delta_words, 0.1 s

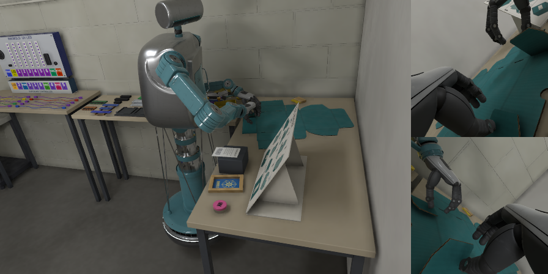R 169 729 1510, 36 87 35, 62 -50 61, 38, tips 18 16 126, 21 69 126, 4 70 125. L 190 771 1684, 34 89 -30, -66 45 59, 32, tips 14 -22 124, 21 -69 125, 4 -70 125. Base. Camera 811, -6 47 88, 99 12 0

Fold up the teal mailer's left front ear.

R right 5 up 18 near 38 tipaway 1 ccw 4 tipright 1 close 8t497508499m500500500 L up 14 away 11 tipnear 1 cw 2 close 2t500499500i500500500 B500500500
